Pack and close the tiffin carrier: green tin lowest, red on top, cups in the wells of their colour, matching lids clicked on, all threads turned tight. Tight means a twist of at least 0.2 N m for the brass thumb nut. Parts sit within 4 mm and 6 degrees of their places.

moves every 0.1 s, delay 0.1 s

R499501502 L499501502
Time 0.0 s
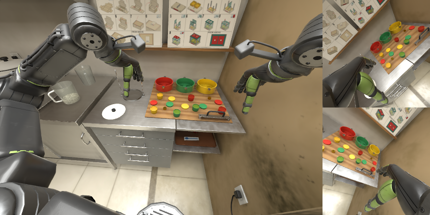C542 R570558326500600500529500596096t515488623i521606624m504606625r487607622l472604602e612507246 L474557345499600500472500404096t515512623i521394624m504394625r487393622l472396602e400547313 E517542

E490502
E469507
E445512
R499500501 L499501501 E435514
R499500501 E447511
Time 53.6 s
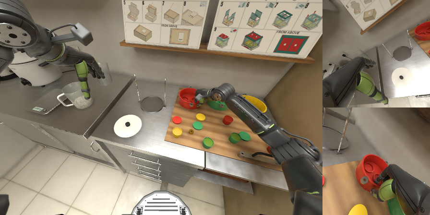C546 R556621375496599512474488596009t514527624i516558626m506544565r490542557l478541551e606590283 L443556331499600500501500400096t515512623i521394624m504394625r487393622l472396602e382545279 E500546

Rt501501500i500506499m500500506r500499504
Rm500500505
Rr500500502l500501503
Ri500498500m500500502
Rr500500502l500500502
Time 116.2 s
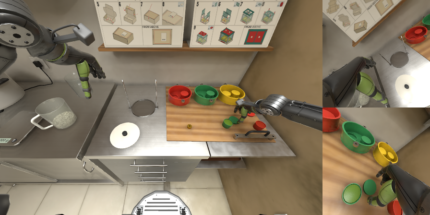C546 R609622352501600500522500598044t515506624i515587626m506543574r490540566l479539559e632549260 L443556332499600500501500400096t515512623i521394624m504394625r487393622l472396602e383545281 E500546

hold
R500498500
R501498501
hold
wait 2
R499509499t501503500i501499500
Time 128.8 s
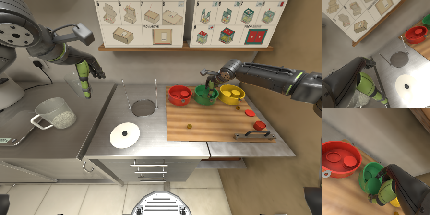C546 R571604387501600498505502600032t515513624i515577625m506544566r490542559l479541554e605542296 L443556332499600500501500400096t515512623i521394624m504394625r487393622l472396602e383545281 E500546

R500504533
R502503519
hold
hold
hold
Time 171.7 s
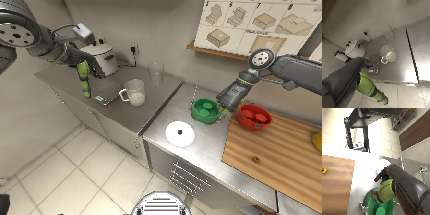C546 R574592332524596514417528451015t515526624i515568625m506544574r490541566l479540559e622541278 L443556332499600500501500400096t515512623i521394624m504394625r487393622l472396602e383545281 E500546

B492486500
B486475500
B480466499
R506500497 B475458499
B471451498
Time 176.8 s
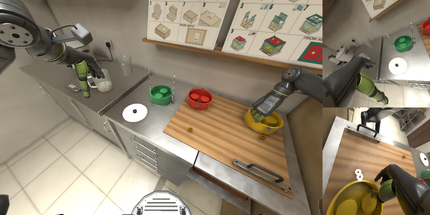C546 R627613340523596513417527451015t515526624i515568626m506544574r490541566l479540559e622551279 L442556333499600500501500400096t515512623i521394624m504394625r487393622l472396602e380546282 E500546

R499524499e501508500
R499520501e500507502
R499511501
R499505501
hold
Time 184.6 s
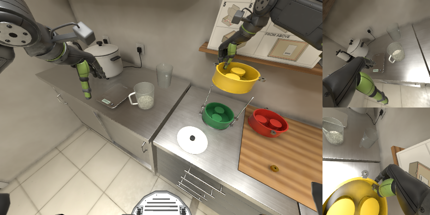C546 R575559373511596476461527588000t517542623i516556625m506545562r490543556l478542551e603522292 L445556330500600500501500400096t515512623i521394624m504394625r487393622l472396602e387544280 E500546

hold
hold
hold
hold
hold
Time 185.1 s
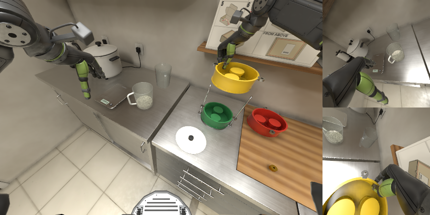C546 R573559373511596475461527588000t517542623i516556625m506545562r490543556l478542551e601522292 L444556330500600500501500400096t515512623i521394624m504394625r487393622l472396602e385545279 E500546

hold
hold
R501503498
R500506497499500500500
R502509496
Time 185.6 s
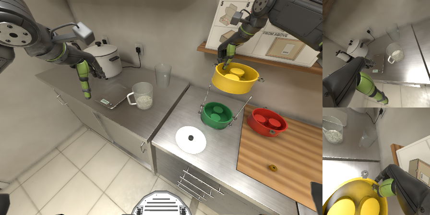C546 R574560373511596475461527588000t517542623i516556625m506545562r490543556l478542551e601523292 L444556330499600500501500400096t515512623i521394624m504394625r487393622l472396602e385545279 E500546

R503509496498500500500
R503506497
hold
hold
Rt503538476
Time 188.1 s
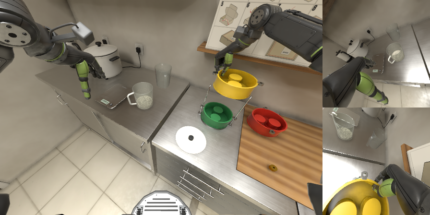C546 R574568374514596478445526580000t516542623i516556625m506545562r490543556l478542551e603528293 L444556330499600500501500400096t515512623i521394624m504394625r487393622l472396602e385545279 E500546

R502521497500503502500
R501515498
R500508498
R500504498
R501504498
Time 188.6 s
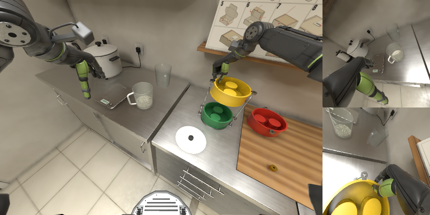C546 R574579373511597478447525581000t516542623i516556625m506545562r490543556l478542551e606532292 L444556330499600500501500400096t515512623i521394624m504394625r487393622l472396602e385545279 E500546

hold
hold
hold
R501499498500502500500
R501500498500503500500
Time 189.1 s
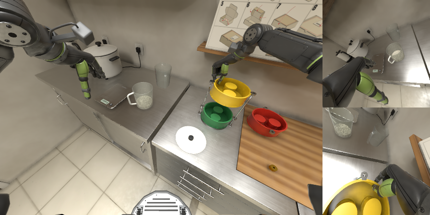C546 R574580373510597478448524582000t516542623i516556625m506545562r490543556l478542551e607533292 L444556330499600500501500400096t515512623i521394624m504394625r487393622l472396602e385545279 E500546

R501500498500502500500
R501499498
hold
hold
R502502498499501499500
R502505498
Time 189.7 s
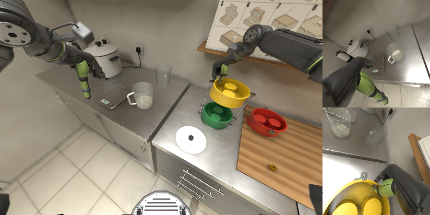C546 R574580373510597478450524583000t516542623i516556625m506545562r490543556l478542551e607533292 L444556330499600500501500400096t515512623i521394624m504394625r487393622l472396602e385545279 E500546

R501504498500501500500
hold
hold
hold
R501501498
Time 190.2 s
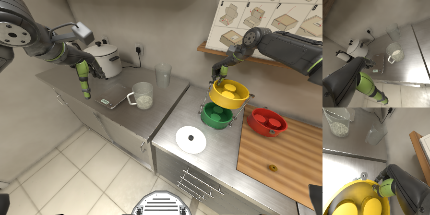C546 R575582374509597478451523584000t516542623i516556625m506545562r490543556l478542551e608534291 L444556330499600500501500400096t515512623i521394624m504394625r487393622l472396602e385545279 E500546

R501503498
R501505498
R501504498
R501502498
hold
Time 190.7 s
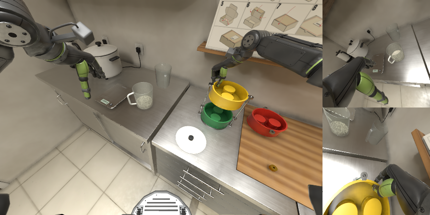C546 R575584373509597478451524584000t516542623i516556625m506545562r490543556l478542551e608535291 L444556330499600500501500400096t515512623i521394624m504394625r487393622l472396602e385545279 E500546

R500499498
hold
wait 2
R501503498498501498500
R501510498497501497500
R501519498
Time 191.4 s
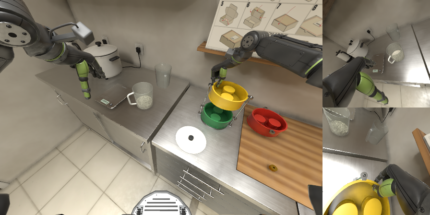C546 R575585373510597477452525584000t515542623i516556625m506545562r490543556l478542551e608535292 L444556330499600500501500400096t515512623i521394624m504394625r487393622l472396602e385545279 E500546

R502526498499500499500e494510507
R502529498e494510507
R501529498e494512507
R501529498e494514507
R501528498e493513507
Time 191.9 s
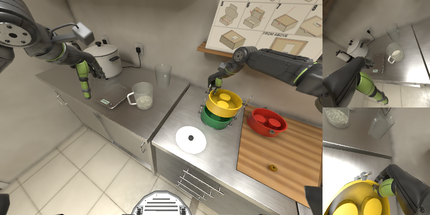C546 R575599373512596476452527584000t515542623i516556625m506545562r490543556l478542551e608540293 L444556330499600500501500400096t515512623i521394624m504394625r487393622l472396602e385545279 E500546

R501520498
R500511498
hold
hold
R501501498
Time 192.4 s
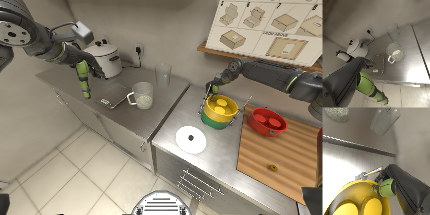C546 R575608374512596476453527584000t515542623i516556625m506545562r490543556l478542551e608543294 L444556330499600500501500400096t515512623i521394624m504394625r487393622l472396602e385545279 E500546

hold
R501502498500500500500t503530484i506470483
Rt501511496i502489496
Rt500499500i500501500
Rt500497500i499503500
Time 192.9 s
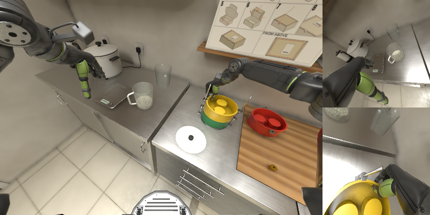C546 R575608374512597477453526584000t515541624i516556625m506545562r490543556l478542551e608544294 L444556331499600500501500400096t515512623i521394624m504394625r487393622l472396602e385545279 E500546

Rt500496500i499505500
R502500498t500486500i499512500m500499505r500500503l500498504
Ri499512500m500498507r500499504l500499503
Rt500491500i500505500m500499508r500498507l501498505
Rm500500504r500499504l500500503
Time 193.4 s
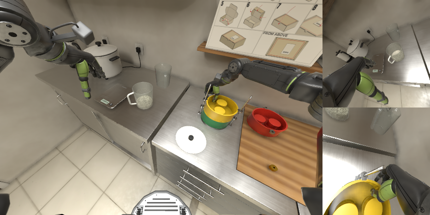C546 R575609373512596476453527584014t515527624i515569625m506544568r490542559l478540554e608544294 L444556330499600500501500400096t515512623i521394624m504394625r487393622l472396602e385545279 E500546

Rm500501503r499500503l500500503
R501497499m500500502r500500502l500500502
R501485499i500499501m500500502r500500502
R501472498m500500502r500500502l501500501
R501460497500497500500l501500501
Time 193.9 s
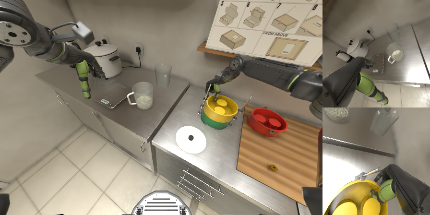C546 R575606374512596476453527584015t515526624i515568625m507544572r490541564l478540558e608543293 L444556330499600500501500400096t515512623i521394624m504394625r487393622l472396602e385545279 E500546

R501454494500492500500r500499501e492482503
R502453486500486500500l500499501
R504458475500482499500
R507474461500479500500
R508490451500476500500
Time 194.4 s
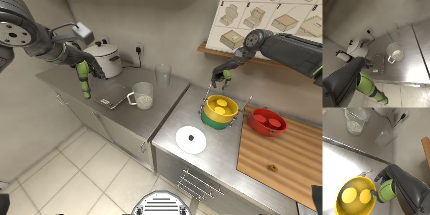C546 R576582366518596480435527571015t515526624i515568626m507544574r490540566l479539559e611534289 L444556330500600500501500400096t515512623i521394624m504394625r487393622l472396602e385545279 E500546

R509504448499475500500e523505474
R510513448499474500500
R515520451499473500500
R521523455499472500500
R529525462499472500500
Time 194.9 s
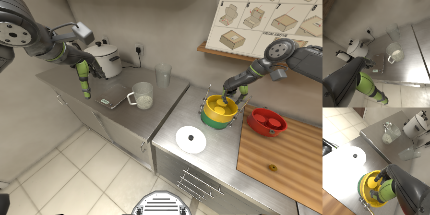C546 R582587340526596491409527531015t515526624i515568626m507544574r490540566l479539559e625539273 L444556331500600500501500400096t515512623i521394624m504394625r487393622l472396602e385545279 E500546

R536525469499472500500
R543526479499472500500
R546524488500473499500e502506497
R549522496500474499500e499502503
R549520502500476500500
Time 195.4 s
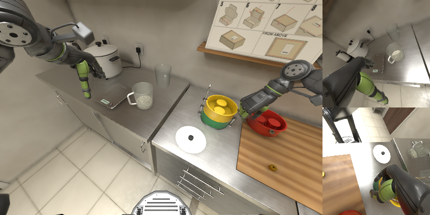C546 R601599329527596504405527486015t515526624i515568626m507544574r490540566l479539559e632546262 L444556331499600500501500400096t515512623i521394624m504394625r487393622l472396602e385545280 E500546

R549520504499477500500
R548519505500479499500
R543516505500483499500
R535513504500487499500
R520507502500492499500
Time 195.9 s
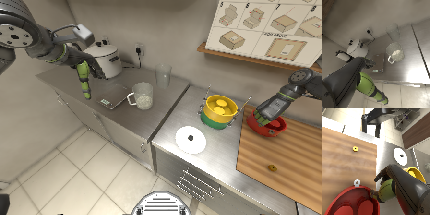C546 R628610332523596514419527448015t515526624i515568626m507544574r490540566l479539559e630549266 L444557331499600500501500400096t515512623i521394624m504394625r487393622l472396602e384545279 E500546

hold
hold
hold
hold
hold
R501501500
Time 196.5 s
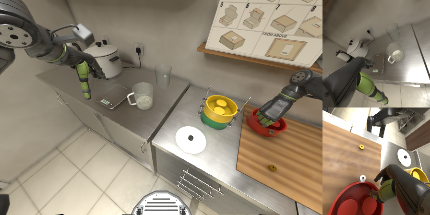C546 R631611333523596515422527444015t515526624i515568626m507544574r490540566l479539559e629550268 L444557331499600500501500400096t515512623i521394624m504394625r487393622l472396602e384545279 E500546

R501501501
hold
hold
hold
R500509498
R500518498
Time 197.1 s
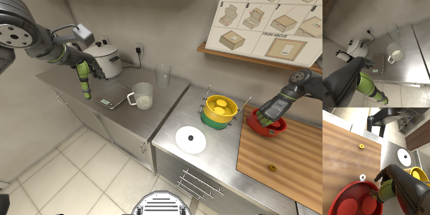C546 R631611333523596515422527444015t515526624i515568626m507544574r490540566l479539559e629550269 L444557331499600500501500400096t515512623i521394624m504394625r487393622l472396602e384545279 E500546

R500522497501500501500e496503506
R500520498e497503506
R501515498
R501511498
hold
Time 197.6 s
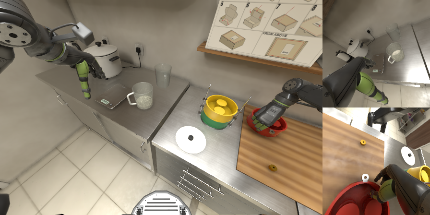C546 R631621333522596516421527445015t515526624i515568626m507544574r490540566l479539559e628552269 L444556331499600500501500400096t515512623i521394624m504394625r487393622l472396602e384545279 E500546

hold
R501500499
hold
Rt500504501i500494500
hold
Rt500504500i500493499
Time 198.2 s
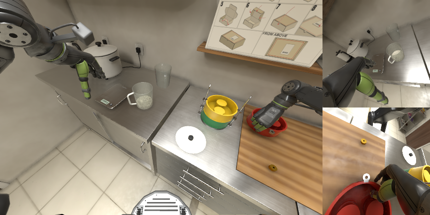C546 R631622333522596516421527445012t515527625i515565626m507544574r490540566l479539559e628553270 L444556331499600500501500400096t515512623i521394624m504394625r487393622l472396602e384545279 E500546

Rt500506500i501493500
Rt500506500
Ri501495500
Rt500506499i500499499
Rt500506499
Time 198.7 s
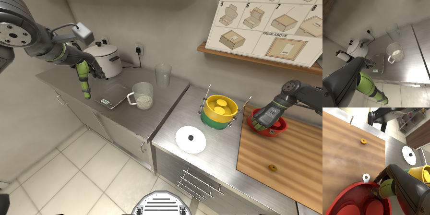C546 R631622333522596516421527445001t515535625i516557626m507544574r490540566l479539559e628553270 L444556331499600500501500400096t515512623i521394624m504394625r487393622l472396602e384545279 E500546

hold
Rt499500500
Rt501514495i502484494m500499499r500500499l500500499
Rt504529486i506469484m500500497r500500497l501500497
R500498499t506539476i509461474m500500497
R501491499i509463475m500500497r500500497l501501497
R501482499m500500497r500500497
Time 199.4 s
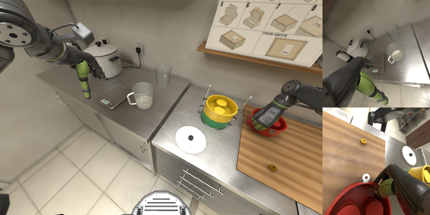C546 R631622333522596516421527445000t515540624i516554624m507544571r490540563l479539557e628553270 L444556331499600500501500400096t515512623i521394624m504394625r487393622l472396602e384545279 E500546

R500473498500503500500m500500497r500500497l500500498
R500466499500507499500m500500497r500500497l500500498
R500460499501512499500
R500456499501515500500m500500497r500501497l500501498
R500455499500517500500e498485501
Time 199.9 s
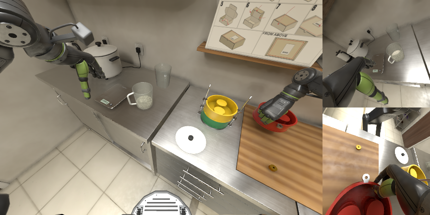C546 R630607333523596514416527453000t515541623i516555624m507544567r490540559l479540554e629549267 L444556330499600500501500400096t515512623i521394624m504394625r487393622l472396602e384545279 E500546

R500456501500518499500m500500497l500501498e496483503
R498458502500518499500m500501498r500501499
R495460503500518500500
R492462505501518500500
R488465508501519499500m500500499r499501499l500501500
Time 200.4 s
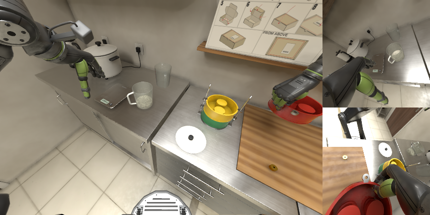C546 R629585333526596506406526480000t515541623i516555624m507545564r490541557l478541551e629541266 L444556331499600500501500400096t515512623i521394624m504394625r487393622l472396602e384545279 E500546

R484469511500519499500
R481473513500518499500
R477478516500518499500
R474483518500518500500e488488516
R473488518500519500500e488488515
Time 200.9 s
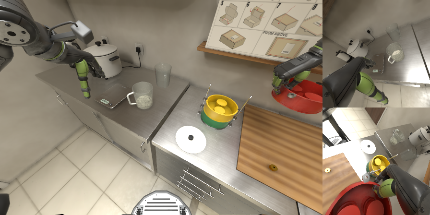C546 R619567340526596495405527517000t515541623i516555624m507545563r490542556l478542551e626535270 L444556331499600500501500400096t515512623i521394624m504394625r487393622l472396602e384545279 E500546

R472492519501519499500e488491514
R471495519501518499500e486491518
R471496520500518500500
R470498520500518500500
R469499521500518500500
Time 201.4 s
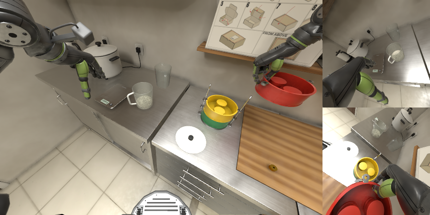C546 R603563351523596486417527549000t515541623i516555624m507545563r490542556l478542551e621531276 L444556330499600500501500400096t515512623i521394624m504394625r487393622l472396602e384545279 E500546

R468499522500519500500
R467498523500519500500
R466499523500518499500e472489525
R465499523501516499500e470489524
R467498522501514500500e468492525
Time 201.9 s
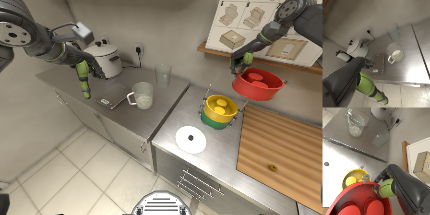C546 R585564364517596479439527574000t515541623i516555624m507545563r490542556l478542551e612527285 L444556330499600500501500400096t515512623i521394624m504394625r487393622l472396602e384545279 E500546

R472498518500512500500
R484499509500507500500
hold
R502499498
R502498498499500499500
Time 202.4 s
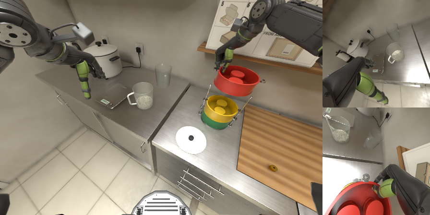C546 R572563372513597477453526584000t515541623i516555624m507545563r490542556l478542551e603525292 L444556330499600500501500400096t515512623i521394624m504394625r487393622l472396602e385545279 E500546

R501499498
hold
hold
hold
R502498496
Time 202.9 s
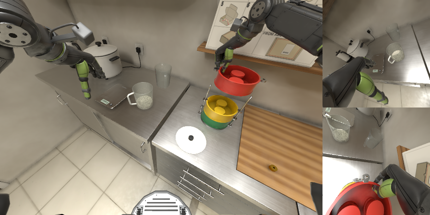C546 R572563372513596477453527584000t515541623i516555624m507545563r490542556l478542551e603525292 L444556330499600500501500400096t515512623i521394624m504394625r487393622l472396602e385545279 E500546

hold
hold
hold
R501513498499500501500
R501527498500501502500
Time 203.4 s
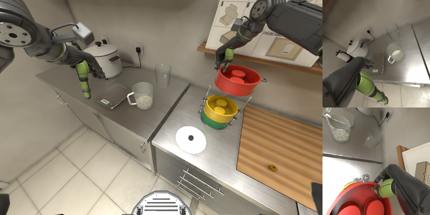C546 R573563372513596477453527584000t515541623i516555624m507545563r490542556l478542551e603525292 L444556330499600500501500400096t515512623i521394624m504394625r487393622l472396602e385545279 E500546

R503533498500501502500t507538476i508463476r500501499
R503529498500501502500
R501520498e497507504
R500509498500500500500
R500504498
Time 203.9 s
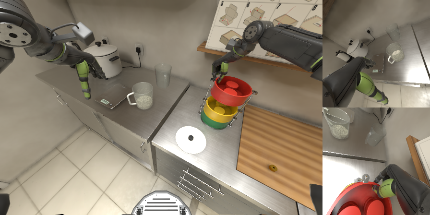C546 R573578372509597477453525585000t515541623i517555625m507545563r490543556l478542551e607531291 L444556330499600500501500400096t515512623i521394624m504394625r487393622l472396602e384545279 E500546

R501504498
hold
hold
hold
hold
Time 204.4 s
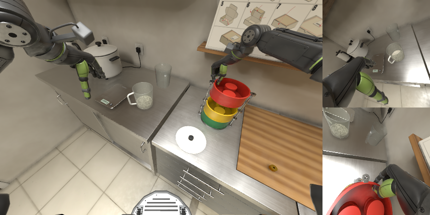C546 R573580372510597477453524585000t515541623i517555625m507545563r490543556l478542551e608532291 L444556330499600500501500400096t515512623i521394624m504394625r487393622l472396602e385545279 E500546

hold
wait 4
R501501498
R501503499500501500500
R501503499
R501503498
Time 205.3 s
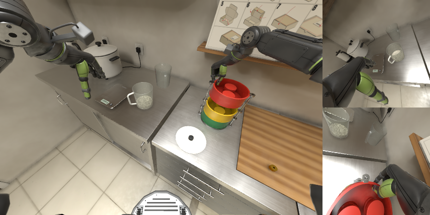C546 R573581373509597478454524585000t515541623i517555625m507545563r490543556l478542551e608532291 L444556330499600500501500400096t515512623i521394624m504394625r487393622l472396602e385545279 E500546

R501502498499501499500
hold
hold
hold
R501501498
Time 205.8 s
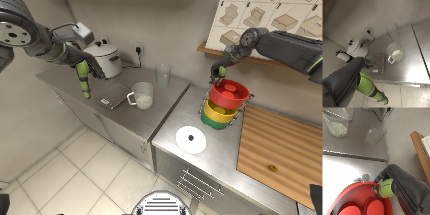C546 R573582373510597477455525586000t515541623i517555625m507545563r490543556l478542551e608533291 L444556330499600500501500400096t515512623i521394624m504394625r487393622l472396602e385545279 E500546

R501503498
R501504498
R501504498
hold
R501500498
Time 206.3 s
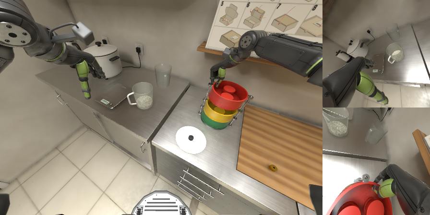C546 R573584373510597477455525586000t515541623i517555625m507545563r490543556l478542551e608533291 L444556330499600500501500400096t515512623i521394624m504394625r487393622l472396602e385545279 E500546

hold
hold
R501504498499500498500
R501510498498500497500
R501518498
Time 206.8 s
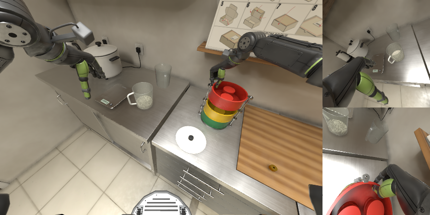C546 R573586373511597477455526585000t515541623i517555625m507545563r490543556l478542551e608534291 L444556330499600500501500400096t515512623i521394624m504394625r487393622l472396602e385545279 E500546

R501522498
R501518498
R501511498
Rt508538476i508463476e492500506
hold
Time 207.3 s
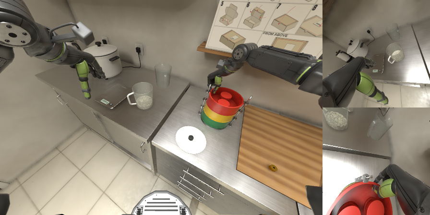C546 R573594373512596476455527585000t515541623i517555625m507545563r490543556l478542551e608538292 L444556330499600500501500400096t515512623i521394624m504394625r487393622l472396602e385545279 E500546

R501501498499500499500
hold
R501502498500500500500t506530484i506471484
Rt502511496i502489496
Rt500499500i500501500
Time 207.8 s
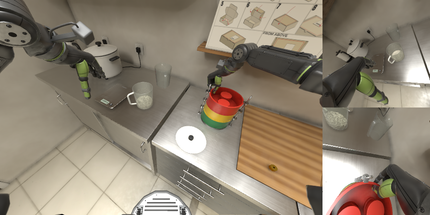C546 R573594373512597477455526586000t515540623i516555625m507545563r490543556l478542551e608537292 L444556330499600500501500400096t515512623i521394624m504394625r487393622l472396602e385545279 E500546

Rt500497500i500503500
Rt500496500i499505500
Rt500487500i499513500m500499505r500498504l501498503
Rm500499504r500499504l500499503
Rt500492500i499506500m500499507r500498507l500498505
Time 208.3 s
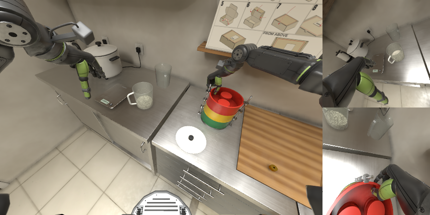C546 R573595373512596476455527585009t515531624i516565625m507544565r490541558l478541553e608537292 L444556330499600500501500400096t515512623i521394624m504394625r487393622l472396602e385545279 E500546

R501497498m499500506l500499503
R501485499t500500501m499500506r500500504l500500503
R501472499m500500502r500500502l501500502
R500461498m500500502r500500502
R497457496501499500500l501500501e489482503
